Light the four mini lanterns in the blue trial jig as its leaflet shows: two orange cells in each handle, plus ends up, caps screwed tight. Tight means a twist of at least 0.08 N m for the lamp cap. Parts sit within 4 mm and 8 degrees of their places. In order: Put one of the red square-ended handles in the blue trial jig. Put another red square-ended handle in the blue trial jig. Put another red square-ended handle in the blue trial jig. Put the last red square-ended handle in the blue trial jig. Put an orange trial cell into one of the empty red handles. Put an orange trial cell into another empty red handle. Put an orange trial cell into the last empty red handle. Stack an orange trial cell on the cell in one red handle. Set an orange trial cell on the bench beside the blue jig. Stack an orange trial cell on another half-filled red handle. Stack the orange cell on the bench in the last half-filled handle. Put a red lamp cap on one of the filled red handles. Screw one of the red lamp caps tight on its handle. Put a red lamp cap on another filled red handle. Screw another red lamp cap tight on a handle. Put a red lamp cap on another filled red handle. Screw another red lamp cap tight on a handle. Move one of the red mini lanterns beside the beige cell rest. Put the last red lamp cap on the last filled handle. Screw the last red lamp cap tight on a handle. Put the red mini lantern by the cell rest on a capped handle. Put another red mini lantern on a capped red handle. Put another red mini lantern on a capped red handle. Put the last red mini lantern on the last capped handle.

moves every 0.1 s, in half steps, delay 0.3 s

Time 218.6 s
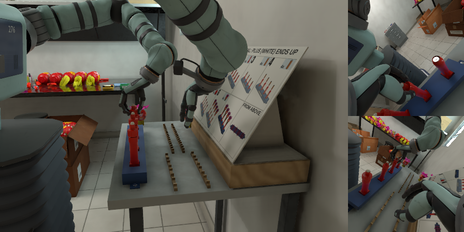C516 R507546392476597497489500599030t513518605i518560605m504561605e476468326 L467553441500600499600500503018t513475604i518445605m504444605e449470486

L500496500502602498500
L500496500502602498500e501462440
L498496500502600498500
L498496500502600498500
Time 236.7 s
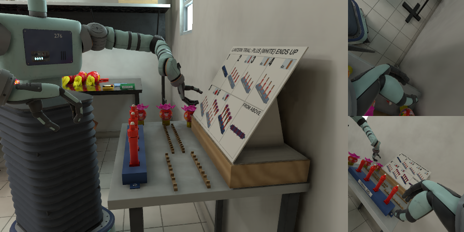C516 R443539370526589537586461534030t513518605i518560605m504561605e358484383 L528558523594532515534407487036t513485605i518436605m504436605e477500578

L516484473446438529500
L513486475447440530500
L509490474448442532500
L505494472448442532500
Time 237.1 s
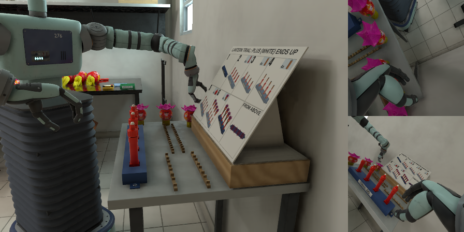C516 R443540370526589537586461534030t513518605i518560605m504561605e358484383 L533556518570562536545423546036t513485605i518437605m504436605e479498573

L505496472448442535500
L506500473449444536500
L505506472454450535500
L502514472460458530500
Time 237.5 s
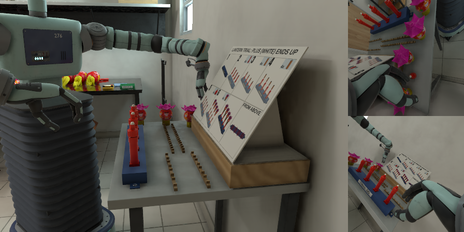C516 R443539370526589537586461534030t513518605i518560605m504561605e358484383 L534555511534589530527461588036t513485605i518437605m504436605e479499571

L500518476473472521500
L499516480485484510500
L498508489493494504500
L497500497
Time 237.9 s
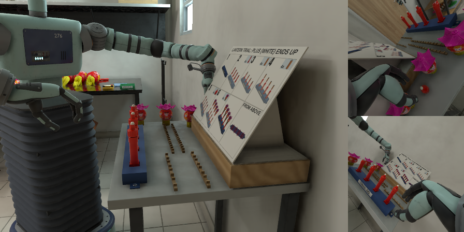C516 R443539370526589537586461534030t513518605i518560605m504561605e358484383 L535557504503600504498496600036t513485605i518437605m504436605e479505570

hold
hold
hold
hold
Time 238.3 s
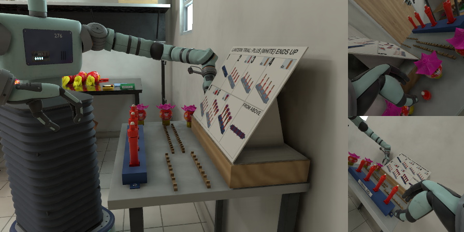C516 R443539370526589537586461534030t513518605i518560605m504561605e358484383 L535559501500600499494500600036t513485605i518437605m504436605e479507569

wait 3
L496510501
L494526500500498500500
L496540498
L497546500
L498548501
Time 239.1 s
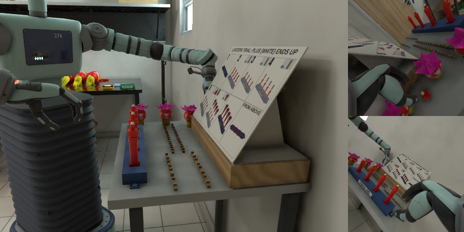C516 R443539370526589537586461534030t513518605i518560605m504561605e358484383 L535561501500600500494500600036t513485605i518437605m504436605e478508569

L497548503
L496542501
L497534500t500497500i500503500m500503500
L497524500t500494500i500505500m500505500
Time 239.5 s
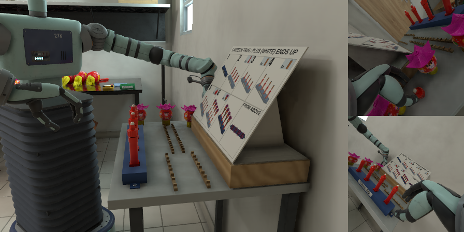C516 R443539370526589537586461534030t513518605i518560605m504561605e358484383 L535571501500600500493500600036t513485605i518437605m504436605e477514566

L496514501i500505500
L497504503t500495500i500505500m500505500
Lt500495500i500505500m500505500
Lt500495500i500505500m500505500
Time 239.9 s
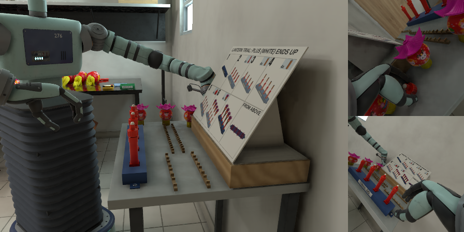C516 R443539370526589537586461534030t513518605i518560605m504561605e358484383 L535580501500600499493500600032t513483605i518439605m504439605e476518563

Lt500500499i500501500m500505500
Lt500498499i500502499m500500499
Lt500493498i500504498m500501499
L498494501t501488497i500507498m500501499
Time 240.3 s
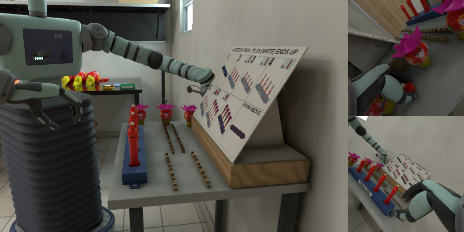C516 R443539370526589537586461534030t513518605i518560605m504561605e358484383 L535581501500600500493500600022t513478605i518444606m504444605e476519563

L497482503t501487497m500503499
L495468507t501489498
L496448511i499507498e509470519
L496432514m500504499
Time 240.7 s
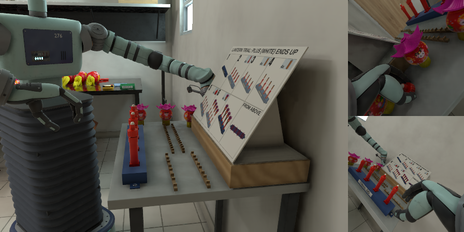C516 R443540370526589537586461534030t513518605i518560605m504561605e358484383 L535580501500600500493500600020t513478604i518445605m503445605e476519563

L495422515
L492418515500498500500
L484424512500482500500
L473436508499466498500
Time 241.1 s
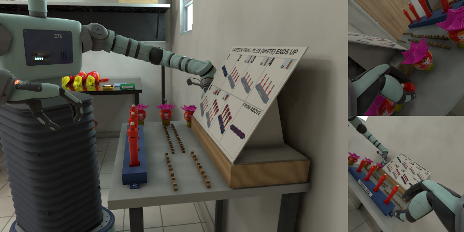C516 R443539370526589537586461534030t513518605i518560605m504561605e358484383 L535570503500600500493500600019t513477604i518445605m503445605e477512569

L457454500497458497500
L445468492497456497500
L439476482497460497500
L437482473499466498500
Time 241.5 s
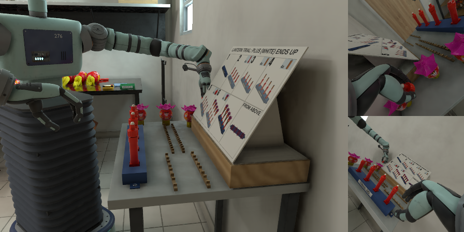C516 R444539370526589537586461534030t513518605i518560605m504561605e358484383 L531555506501600500479500598019t513477604i518446605m503445605e476502579

L434484467498470501500
L430482463498472501500
L421482458500472500500
L414480453500472500500
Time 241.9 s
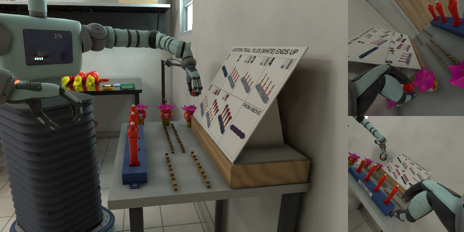C516 R443539370526589537586461534030t513518605i518560605m504561605e358484383 L517549501505600500448502586018t513476604i518447605m503445605e473492587

L410480448498470501500
L410484446500470503500
L410484443501468502500
L410486443500468500500
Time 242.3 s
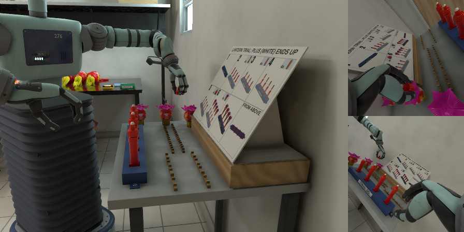C516 R443539370526589537586461534030t513518605i518560605m504561605e358484383 L502546492505600501433503574018t513476604i518447605m503445605e475493583

L413490440498468501500
L418496439500466503500
L426506442501468504500
L437514449500472503500
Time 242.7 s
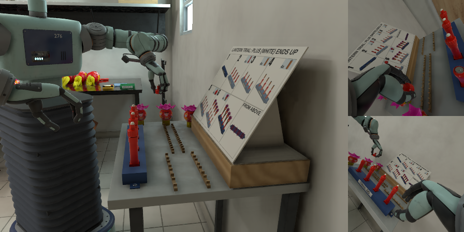C516 R443540370526589537586461534030t513518605i518560605m504561605e358484383 L482543479504600501417503556018t513476604i518447605m503445605e481498565

L458520467498480501500
L477522486498490501500
L490514498
hold
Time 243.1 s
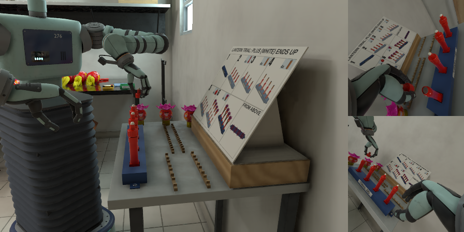C516 R443540370526589537586461534030t513518605i518560605m504561605e358484383 L466545466502600502406501535018t513476604i518447605m503445605e482499538

Li500505499
L500498503
hold
L498504501
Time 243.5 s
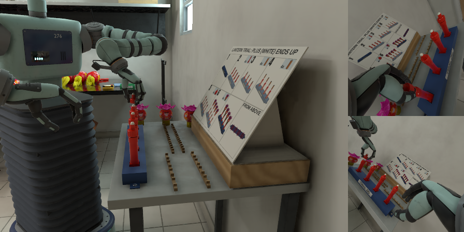C516 R443539370526589537586461534030t513518605i518560605m504561605e358484383 L463549464501600501405501531018t513476604i518447605m503445605e481500533

L498508501497500500500
L498508501
L501506502497500500500
L500506503
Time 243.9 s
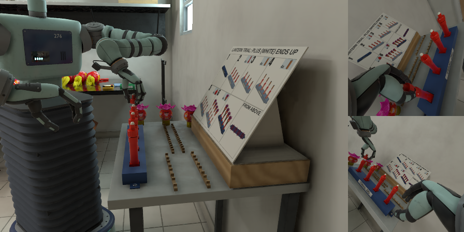C516 R443540370526589537586461534030t513518605i518560605m504561605e358484383 L463549463501600501405501531018t513476604i518447605m503445605e481501533

L498504501
L498502501
hold
L498498504
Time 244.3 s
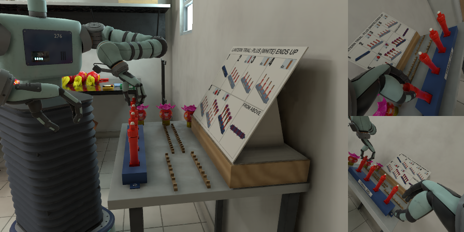C516 R443540370526589537586461534030t513518605i518560605m504561605e358484383 L464552463501600499405501531018t513476604i518447605m503445605e481503534

hold
hold
hold
L498498501500528500500t500488497m501505498
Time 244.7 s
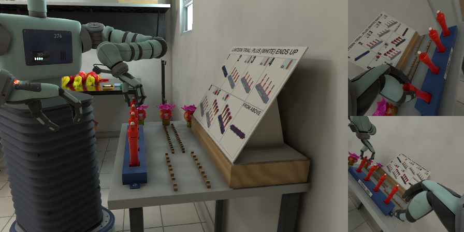C516 R443540370526589537586461534030t513518605i518560605m504561605e358484383 L463552463501600499405501531018t513476604i518447605m503445605e481503534

L497500503500558500500t500488496i499506498
L498500507500578500500t500487496i499507498m501507497
L498500507500592500500e504502584
L500500506498600501500m500507498
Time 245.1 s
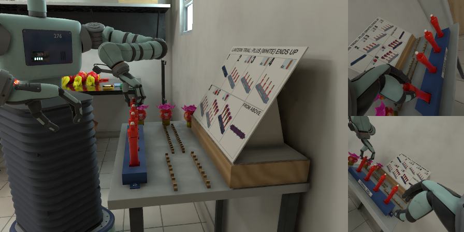C516 R443540369526589537586461534030t513518605i518560605m504561605e358484383 L463552463501600500411501545018t513476604i518447605m503445605e481505536

L500498506498602501500
L500498506498602501500
L501500504498602501500
L503500503498600501500
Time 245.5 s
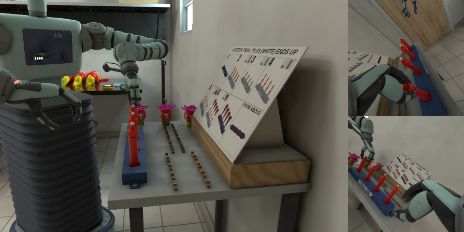C516 R443539370526589537586461534030t513518605i518560605m504561605e358484383 L463552464500600500461500592017t513476604i518447605m504445605e481505553

L503498503500598503500
L503498503500600503500e500522457
L503500503500602503500
L500500503500602503500
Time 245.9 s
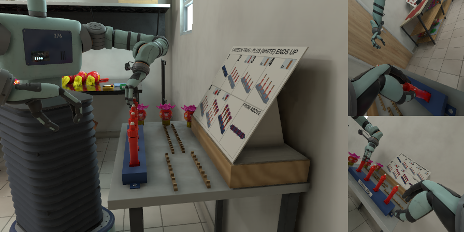C516 R443539370526589537586461534030t513518605i518560605m504561605e358484383 L463552465501600500536499593017t513476604i518447605m503445605e482501558

L501498502500598500500t500490497i500505498m500505498
L501498502500586500500t500497499i500502499m500502499
L500498500502568499500t500501500i500499500m500499500
L498498501502540499500t500501500i500498500
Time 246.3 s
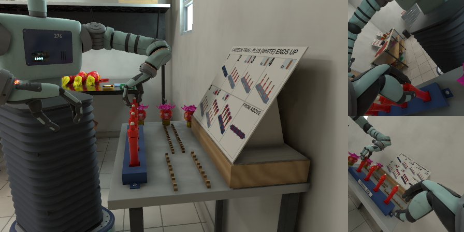C516 R443540370526589537586461534030t513518605i518560605m504561605e358484383 L464552465499600500594501533017t513476604i518447605m503445605e481505542

Lt500501500i500498500m500498500
L500498503t499502500i500498500m500497500
Lt499506500i500494500m500494500
Lt499508500i500492500m500493500
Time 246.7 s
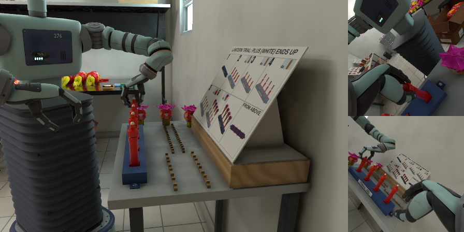C516 R443540370526589537586461534030t513518605i518560605m504561605e358484383 L464552465499600500600501502021t514478604i518445605m503444605e480504534

Lt500506500
Lt500503500
L498496501500494500500
L497496500500470500500
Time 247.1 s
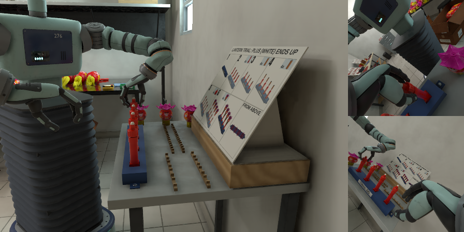C516 R443539370526589537586461534030t513518605i518560605m504561605e358484383 L464553465499600501600501502033t513483604i518439605m503437605e480504534

L496496501499442498500
L497494503499420498500
L500496503499406498500
L500498503499400498500
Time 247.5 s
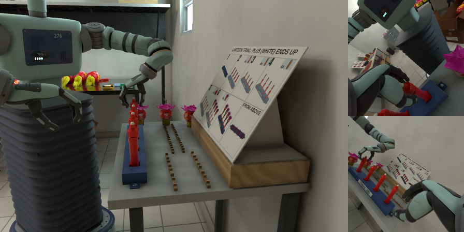C516 R443540370526589537586461534030t513518605i518560605m504561605e358484383 L464552464500600501598500518037t513485604i518436605m503436605e481505536

L498498501498398501500
L497496500498398501500
L496496501497398500500
L496496501497400500500
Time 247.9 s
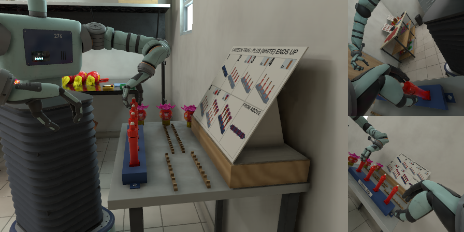C516 R443539370526589537586461534030t513518605i518560605m504561605e358484383 L464552465501600502562498578037t513485604i518436605m503436605e482504551

L498496501499400498500
L500496500499398498500
L499496498499398498500
L499496498499398498500
